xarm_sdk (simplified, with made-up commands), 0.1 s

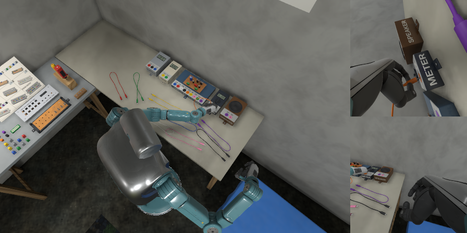R 450 -379 263, -1 50 -87, 100 2 0, 9, tips 18 30 107, 18 64 108, 6 43 74. L 676 110 75, 64 62 -46, -74 66 -14, 0, tips 18 -36 106, 20 -56 108, 6 -45 63. Base. Camera 3 -403 1527, 25 37 -90, 79 -61 -3
right.set_servo_cartesian([450.0, -378.6, 263.3, -179.9, -30.0, 91.0])
right.set_gripper_position(78)
right.move_thumb(17.5, 29.9, 106.6)
right.move_index(17.9, 64.0, 107.9)
right.move_middle(5.8, 43.4, 74.2)
left.set_servo_cartesian([675.7, 109.8, 74.9, -163.3, 61.4, -117.3])
left.set_gripper_position(0)
left.move_thumb(18.4, -35.8, 105.8)
left.move_index(19.7, -56.4, 107.7)
left.move_middle(6.3, -44.9, 62.6)
base.move(0.0, 0.0, 0.0)

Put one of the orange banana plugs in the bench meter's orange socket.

right.set_servo_cartesian([450.2, -378.9, 263.4, -179.9, -30.0, 91.0])
right.move_thumb(17.6, 30.0, 106.9)
right.move_index(17.8, 64.2, 108.0)
left.set_servo_cartesian([675.3, 107.2, 71.2, -163.7, 61.4, -117.5])
left.move_thumb(22.2, -61.7, 87.9)
left.move_index(24.4, -32.9, 88.1)
left.move_middle(6.3, -45.0, 63.1)
base.move(-0.1, 0.0, 0.0)
